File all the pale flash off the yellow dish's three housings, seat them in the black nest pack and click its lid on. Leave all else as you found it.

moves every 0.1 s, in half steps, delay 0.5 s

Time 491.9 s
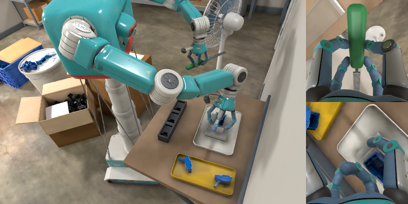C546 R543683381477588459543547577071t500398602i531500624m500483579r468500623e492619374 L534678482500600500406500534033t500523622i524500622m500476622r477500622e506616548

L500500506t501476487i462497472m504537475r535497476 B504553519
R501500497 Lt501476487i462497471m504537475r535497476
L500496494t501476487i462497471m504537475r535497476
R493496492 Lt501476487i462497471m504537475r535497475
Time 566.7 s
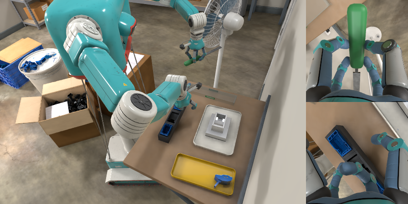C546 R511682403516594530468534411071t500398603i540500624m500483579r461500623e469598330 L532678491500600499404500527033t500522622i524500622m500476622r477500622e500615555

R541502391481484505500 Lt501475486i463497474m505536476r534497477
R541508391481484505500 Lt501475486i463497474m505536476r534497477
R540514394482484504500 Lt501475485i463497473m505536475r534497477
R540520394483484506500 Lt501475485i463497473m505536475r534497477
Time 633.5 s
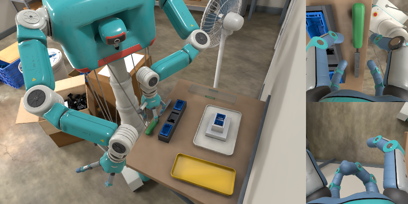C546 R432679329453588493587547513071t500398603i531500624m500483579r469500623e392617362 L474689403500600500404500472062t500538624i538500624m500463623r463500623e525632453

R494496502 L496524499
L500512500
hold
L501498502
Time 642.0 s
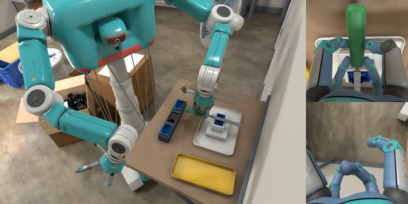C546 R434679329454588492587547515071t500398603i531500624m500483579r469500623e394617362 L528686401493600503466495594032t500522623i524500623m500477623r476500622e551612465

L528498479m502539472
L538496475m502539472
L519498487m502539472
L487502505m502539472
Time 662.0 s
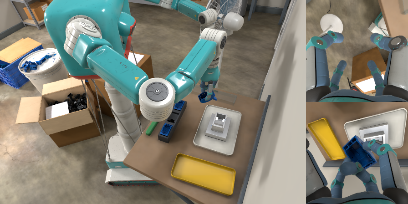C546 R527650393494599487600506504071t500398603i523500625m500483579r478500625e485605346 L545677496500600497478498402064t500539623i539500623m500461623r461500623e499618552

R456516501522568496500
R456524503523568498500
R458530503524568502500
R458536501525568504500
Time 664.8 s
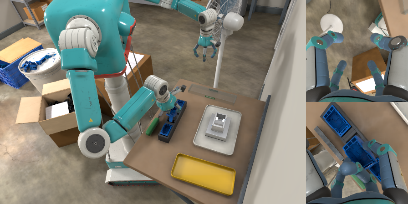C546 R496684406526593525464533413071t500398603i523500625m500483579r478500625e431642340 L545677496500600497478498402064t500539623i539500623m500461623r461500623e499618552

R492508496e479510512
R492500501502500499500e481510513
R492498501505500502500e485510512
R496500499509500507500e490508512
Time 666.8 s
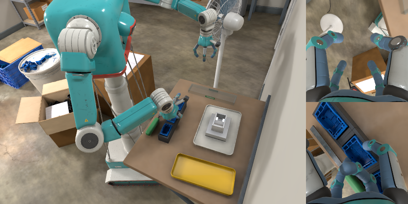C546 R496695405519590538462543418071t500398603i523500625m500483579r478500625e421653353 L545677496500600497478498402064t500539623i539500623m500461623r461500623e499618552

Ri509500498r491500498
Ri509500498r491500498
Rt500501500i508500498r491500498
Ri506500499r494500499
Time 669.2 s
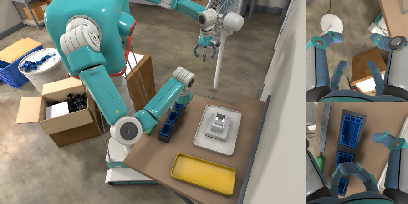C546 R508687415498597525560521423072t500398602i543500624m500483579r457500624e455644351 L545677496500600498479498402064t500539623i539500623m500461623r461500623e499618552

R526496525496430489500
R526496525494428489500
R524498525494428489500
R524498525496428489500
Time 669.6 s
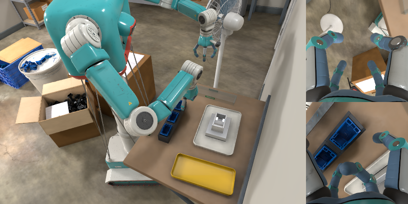C546 R514687421493598517595512471072t500398602i543500624m500483579r457500624e471638356 L545677496500600498479498402064t500539623i539500623m500461623r461500623e499618552

R526498525496428489500
R524498525494428489500
R523500523492428490500
R524500525492428490500
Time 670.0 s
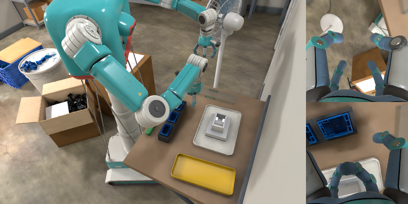C546 R520687426493599510597504523072t500398602i543500624m500483579r457500624e480633362 L545677496500600498479498402064t500539623i539500623m500461623r461500623e499618552

R523500523490430489500
R523500523490428489500
R523500523488428490500
R524500525486430490500
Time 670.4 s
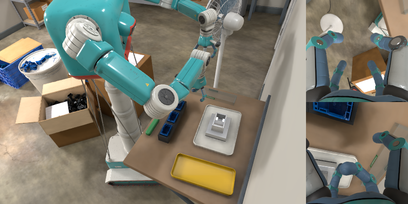C546 R525687430497600504576500565072t500398602i543500624m500483579r457500624e486630367 L545677496500600498479498402064t500539623i539500623m500461623r461500623e499618552

R524502525484430491500
R524502525483430489500
R522502524481430490500
R522502524479430490500
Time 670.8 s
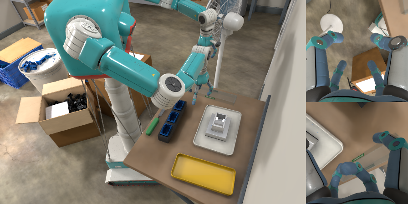C546 R532688436505600496527503596072t500398602i543500624m500483579r457500624e493624375 L545677496500600498479498402064t500539623i539500623m500461623r461500623e499618552

R523502523475432490500
R523504523472434489500
R522504524471436489500e513480546
R522504524471438489500e510482545
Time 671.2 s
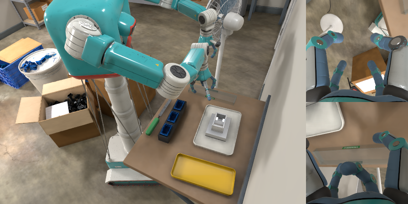C546 R538689441516598488476515596072t500398602i543500624m500483579r457500624e498619383 L545677496500600498479498402064t500539623i539500623m500461623r461500623e499618552

R518504519475450490500e507486536
R511502513480462492500
R505500507490480495500
hold
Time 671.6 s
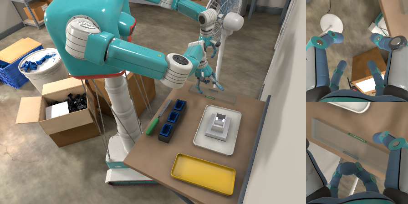C546 R543690446531593481436535568072t500398602i543500624m500483579r457500624e500615393 L545677496500600498479498402064t500539623i539500623m500461623r461500623e499618552

R498498501500500500500
hold
hold
R501514496
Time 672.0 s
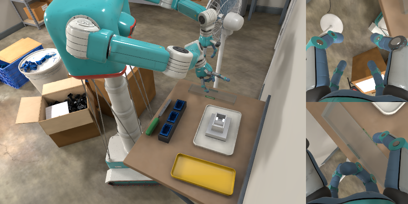C546 R547691449542588478422547541072t500398602i543500624m500483579r457500624e501613398 L545677496500600497479498402064t500539623i539500623m500461623r461500623e499618552

R505534492
R505542492501502502500
R504538494
R503532497
R501524497
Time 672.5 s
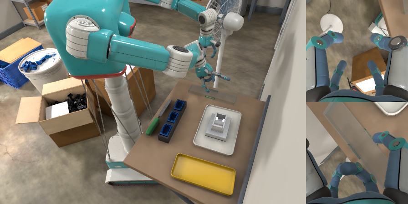C546 R547692448542588478422547541072t500398602i543500624m500483579r457500624e501614399 L545677496500600497479498402064t500539623i539500623m500461623r461500623e499618552

R499514498
hold
hold
R498496501
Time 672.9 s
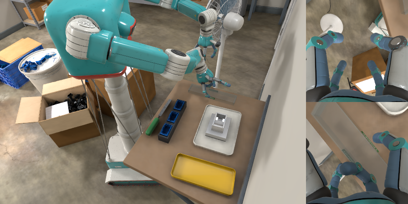C546 R548700447541589478422546542072t500398602i543500624m500483579r457500624e499618400 L545677496500600497479498402064t500539623i539500623m500461623r461500623e499618552

Ri492500499r510500499
Ri489500501r511500501
Ri490500501r510500501
Ri490500501r510500501
Ri489500499r511500499
Ri488500499r512500499
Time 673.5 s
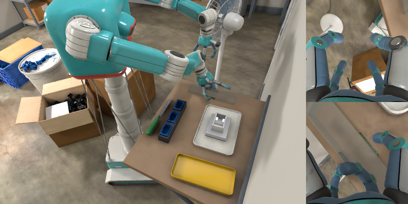C546 R549703447541589478422546542072t500398602i543500624m500483579r457500624e498620402 L545677496500600497479498402064t500539623i539500623m500461623r461500623e499618552

Ri487500498r513500498
hold
hold
hold
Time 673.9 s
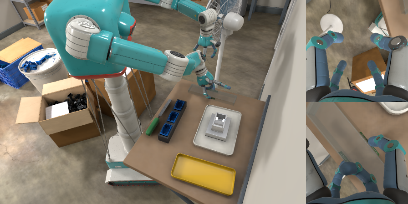C546 R549703447541589478422546542072t500398602i534500625m500483579r467500625e498620402 L545677496500600497479498402064t500539623i539500623m500461623r461500623e499618552

R499480498
R497460499
R492438495502506499500
R480426486503516501500
R460422472506532504500
R439426456509548507500
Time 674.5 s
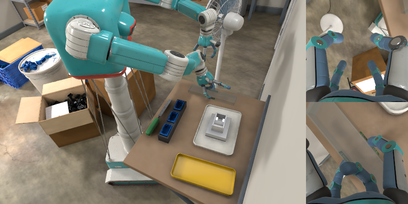C546 R549702447541589478422546542072t500398602i533500626m500483579r468500626e499619401 L545677496500600497479498402064t500539623i539500623m500461623r461500623e499618552

R428432443509560507500
R422442439507566508500
R420456438505568509500e489498440
R417470437503570508500e486502443
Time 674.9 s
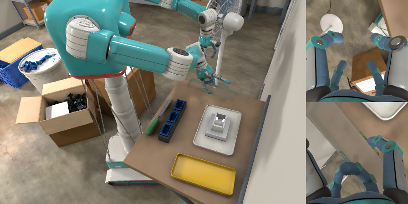C546 R544688444537590475427544552072t500398602i533500626m500483579r468500626e502613393 L545677496500600497479498402064t500539623i539500623m500461623r461500623e499618552

R417486437499570504500e488494449
R417502437495570504500e492482454
R420518438493570505500e487492458
R420530440491568503500e483502459
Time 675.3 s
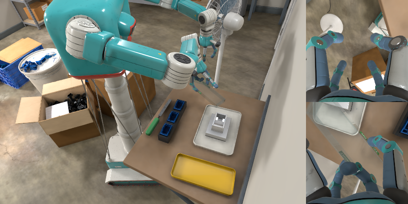C546 R528676431519593468457537582072t500398602i533500626m500483579r468500626e501610379 L545677496500600497479498402064t500539623i539500623m500461623r461500623e499618552

R429536445488560502500e481512466
R441536456490550502500e479522472
R457530469492536501500
R471520479494524500500
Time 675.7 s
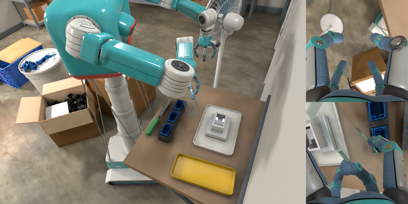C546 R511676417498592462502538592072t500398602i533500626m500483579r468500626e498608368 L545677496500600497479498402064t500539623i539500623m500461623r461500623e499618552

R485508488
hold
R500496500500500500500
hold
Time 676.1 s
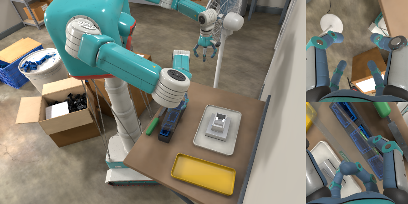C546 R498684407483589459535545582072t500398602i533500626m500483579r468500626e494612362 L545677496500600498479498402064t500539623i539500623m500461623r461500623e499618552

R498498501499500498500
R494504500497500486500
R491510499495500476500
R489514500496500472500
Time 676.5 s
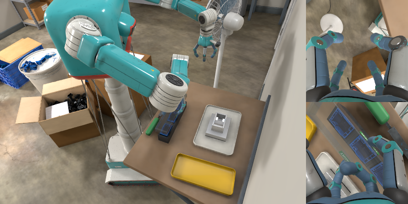C546 R496685406480589458539546580072t500398602i533500626m500483579r468500626e493613361 L545677496500600497479498402064t500539623i539500623m500461623r461500623e499618552

R492516501495498476500
R494516500497498486500
R498516501
R501510502
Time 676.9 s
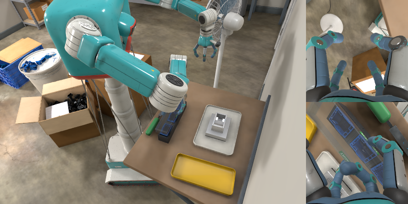C546 R496686406489589457543544579072t500398602i533500626m500483579r468500626e492614361 L545677496500600497479498402064t500539623i539500623m500461623r461500623e499618552

R501506504
R500502506
R500500506496502501500
R501502504494502502500
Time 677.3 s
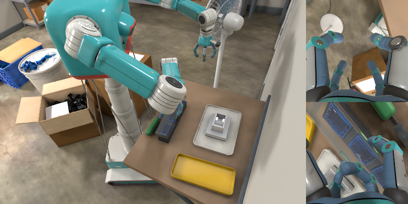C546 R495690405499589455547540579072t500398602i533500626m500483579r468500626e492616362 L545677496500600497479498402064t500539623i539500623m500461623r461500623e499618552

R501504504492502503500
R502502499
R506498498
R507498495502500506500
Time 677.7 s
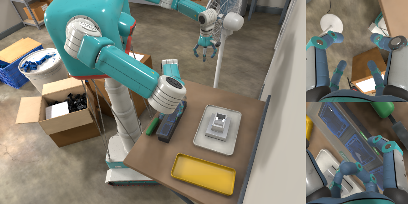C546 R495692406498589454547541578072t500398602i533500626m500483579r468500626e492618363 L545677496500600498479498402064t500539623i539500623m500461623r461500623e499618552

R505500496507500512500
R506500498509500518500
R506502498509500520500
R503502497509500518500
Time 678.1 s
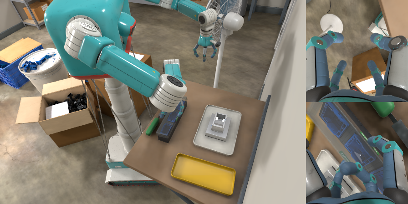C546 R496692406497587451547545576072t500398602i533500626m500483579r468500626e492618366 L545677496500600497479498402064t500539623i539500623m500461623r461500623e499618552

R501502497507500514500
hold
R498500501
hold
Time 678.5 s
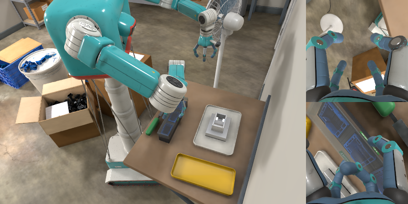C546 R498693406486589456542546578072t500398602i533500626m500483579r468500626e492618364 L545677496500600497479498402064t500539623i539500623m500461623r461500623e499618552

hold
hold
hold
Ri514500500r487500500
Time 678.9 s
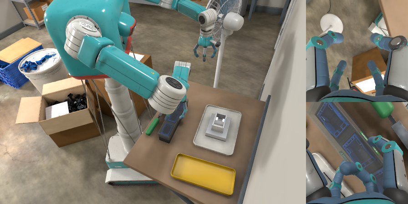C546 R498694406480589459539546580072t500398602i533500626m500483579r468500626e492618363 L545677496500600498479498402064t500539623i539500623m500461623r461500623e499618552

Rr486500500
Ri515500500r485500500
Ri507500498r492500498
Ri500500498r499500498
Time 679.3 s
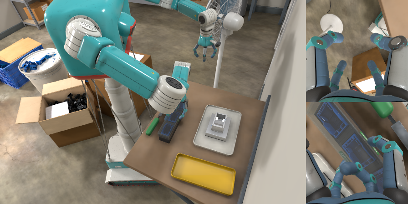C546 R498694406480589458539546580072t500398602i533500626m500483579r468500626e492618363 L545677496500600498479498402064t500539623i539500623m500461623r461500623e499618552

Ri497500498r502500498
Ri497500499r503500499
Ri498500499r502500499
hold
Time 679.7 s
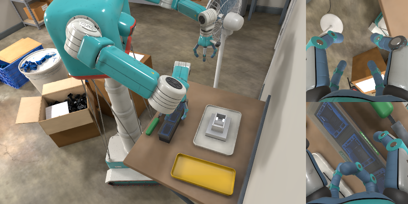C546 R498694406480589458539546580072t500398602i547500626m500483579r454500626e492618363 L545677496500600497479498402064t500539623i539500623m500461623r461500623e499618552

hold
R491494486501500502500
R485494471
R479500461
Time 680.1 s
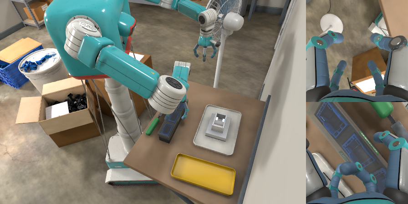C546 R498694406480589458539546580072t500398602i543500624m500483579r457500624e492618363 L545677496500600497479498402064t500539623i539500623m500461623r461500623e499618552

R479506459
R484508468
R491510480
hold
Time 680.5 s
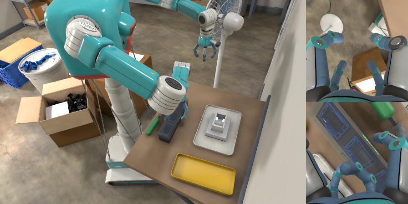C546 R496694403480589459538546580072t500398602i543500623m500483579r457500623e491617360 L545677496500600497479498402064t500539623i539500623m500461623r461500623e499618552

R497500499
hold
hold
R500500500
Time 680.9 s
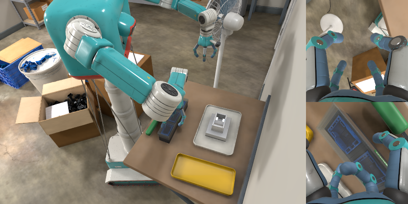C546 R493695397480589459538546580072t500398602i543500623m500483579r457500623e488617355 L545677496500600498479498402064t500539623i539500623m500461623r461500623e499618552

R500506500
R498510501
R497512499
R497516499m500501502
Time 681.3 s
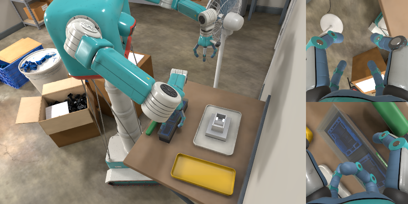C546 R493696396479589459538546580072t500398602i543500623m500483579r457500623e487617355 L545677496500600497479498402064t500539623i539500623m500461623r461500623e499618552

R497518497m500504506
R494520496m500505508
R493520494m500505508
R493522494
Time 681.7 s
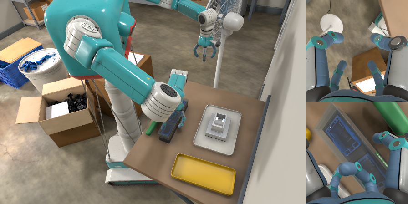C546 R493697396480589459539545580070t500398602i543500623m500481576r457500623e487618355 L545677496500600497478498402064t500539623i539500623m500461623r461500623e499618552

Rm500505508
R493524492m500505508
Rm500505508
Rm500505508
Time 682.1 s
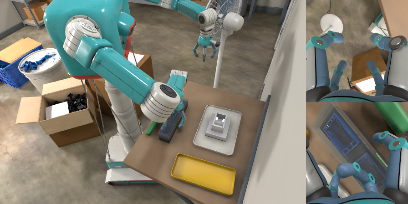C546 R494698397481590460539544581068t500398602i543500623m500479574r457500623e487618355 L545677496500600497479498402064t500539623i539500623m500461623r461500623e499618552

R492524490m500505508
Rm500505508
Rm500505508
Rm500505508
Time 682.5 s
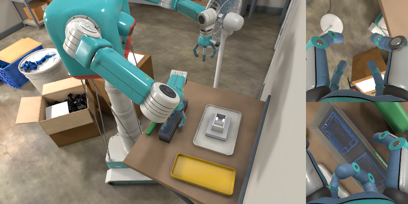C546 R494698397482590461539543581067t500398602i543500623m500478572r457500623e487618355 L545677496500600497479498402064t500539623i539500623m500461623r461500623e499618552

hold
Rm500504509
R491516488
R491500488m500504510
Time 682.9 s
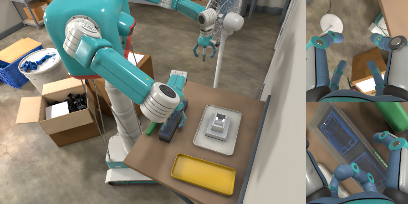C546 R494699397482590461539543582066t500398602i543500623m500478570r457500623e487618355 L545677496500600497478497402064t500539623i539500623m500461623r461500623e499618552

R493480492
R495458498m500505509
R502434510m500505508
R506422517m500502503
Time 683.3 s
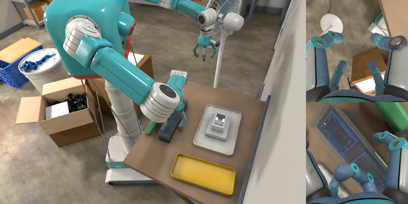C546 R494699397482590461539543582066t500398602i543500623m500477569r457500623e487618355 L545677496500600497478497402064t500539623i539500623m500461623r461500623e499618552

R507420519m500500499
R508424516e519460506
R506436515e524448508
R502452512e521454510
